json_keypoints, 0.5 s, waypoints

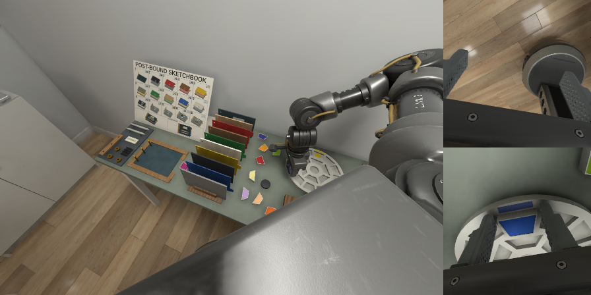R 310 -447 30, -8 -15 -99, 91 -41 -1, 53. L 456 439 310, 0 0 -100, 0 -100 0, 110. Base. Head -25 53. Camera 117 -31 640, 54 -25 -80, -42 -91 0
{"right": {"points": [319.1, -428.8, 147.8, 276.5, -432.4, 29.9, 343.0, -462.1, 29.3]}, "left": {"points": [455.7, 439.2, 429.5, 455.7, 374.3, 309.5, 455.7, 504.3, 309.5]}, "base": [0.0, 0.0, 0.000], "head": [-0.434, 0.927]}

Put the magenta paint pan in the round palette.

{"right": {"points": [320.4, -399.0, 189.7, 282.9, -405.8, 71.9, 338.4, -430.6, 71.4]}, "left": {"points": [456.8, 438.5, 429.4, 456.9, 373.6, 309.3, 456.9, 503.6, 309.4]}, "base": [0.0, 0.0, -0.001], "head": [-0.433, 0.927]}
